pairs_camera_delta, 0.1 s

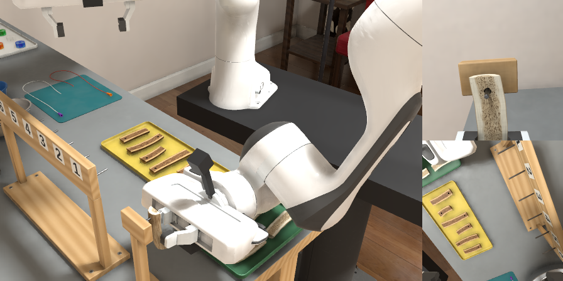R -177 -171 689, 0 87 50, -95 15 -26, 80. L -69 130 658, -71 24 -66, -70 -34 62, 21. Camera 609, 0 -83 -56

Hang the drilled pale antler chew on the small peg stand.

R: position x=+0 y=+0 z=+0 | L: position x=-5 y=+3 z=-4 rotation rx=+0.0 ry=+0.1 rz=+0.0 grip=-21
